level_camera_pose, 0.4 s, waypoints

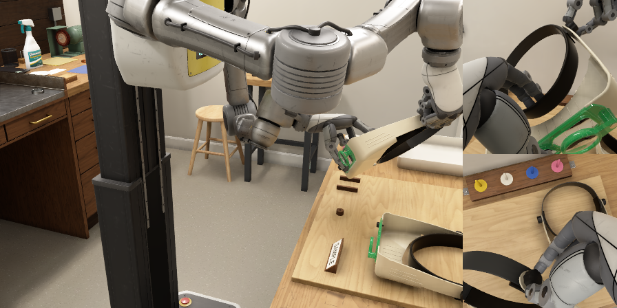R 412 320 920, -10 71 70, 36 68 -64, 7, tips 16 35 134, 16 68 135, 7 48 67, -11 47 60. L 300 444 985, 48 72 -49, -88 39 -28, 66, tips 12 -9 134, 26 -90 135, 7 -93 135, -11 -47 60. Base. Camera 1466, 0 40 91, 100 0 0
R603580480490571570536568436007t500500500i500500500m500500500r500500500 L575611496548572451412539472066t500500500i500500500m500500500r500500500 B500500500

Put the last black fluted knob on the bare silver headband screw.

R603580480491559580442562447000t499514496i502486495 L575611496548572451413540472052t503453489i498525496m499524494
